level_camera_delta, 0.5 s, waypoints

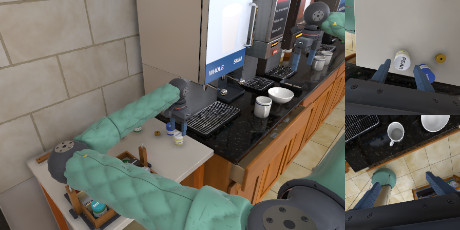R 559 388 1011, 0 100 0, 82 0 58, 110. L 14 644 893, 0 100 0, -72 0 70, 56. Base. Camera 717, -1 53 85, 100 2 0

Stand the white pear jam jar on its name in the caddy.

R501501500 L502526500500501500500 B500500500
